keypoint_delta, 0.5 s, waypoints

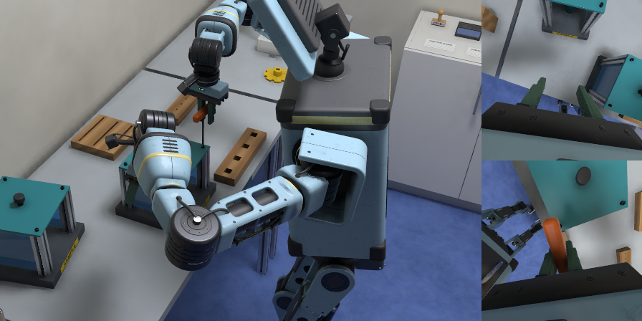R -62 1058 1527, 0 100 1, -87 0 50, 17. L -219 1042 1197, -30 95 7, 23 0 97, 60. Base. Camera 1325, 2 62 78, 100 -3 0

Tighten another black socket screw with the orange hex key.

R499486498486500510515500492 L500500500 B500500500
